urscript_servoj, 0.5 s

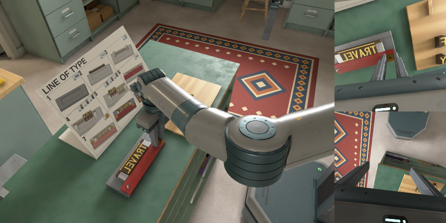R joints 121 42 -104 133 -69 80 -94, 425 -174 1095, 0 0 -100, 0 100 0, 128. L joints 92 44 -105 82 93 -77 -156, 685 337 898, 0 0 -100, -24 -97 0, 23. Torso joints 718. Camera 450 789 1604, 27 -62 -74, -93 -37 -3
servoj([2.1122, 0.7396, -1.8236, 2.3166, -1.1970, 1.4021, -1.6467]) # right
rq_move(0) # right
servoj([1.5987, 0.7633, -1.8249, 1.4358, 1.6191, -1.3365, -2.7199]) # left
rq_move(209) # left
set_torso([0.718])

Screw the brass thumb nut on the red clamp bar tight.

servoj([1.5971, 0.7637, -1.8250, 1.4375, 1.6188, -1.3355, -2.7147]) # left
rq_move(189) # left
